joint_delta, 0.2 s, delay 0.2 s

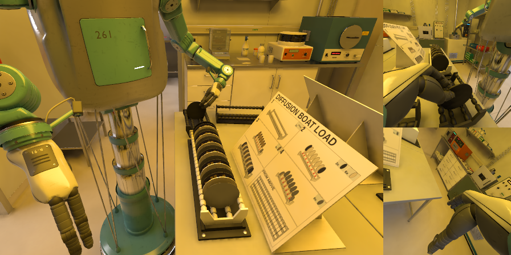R joints 85 56 -113 106 36 -48 79, 487 -274 212, 0 0 -100, 100 0 0, 96, tips 15 -12 123, 21 106 124, 4 106 125. L joints -43 35 28 82 109 -85 -66, 89 385 107, -32 -63 -71, -86 50 -6, 0, tips 15 -39 124, 21 -54 125, 4 -54 125. Torso joints 519. Base. Camera 787 -267 517, -66 56 -50, 64 77 1

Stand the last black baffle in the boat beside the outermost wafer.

R499499500499500501500500 L415515581655536515601500t501490497i499505499m500502499 B500500500
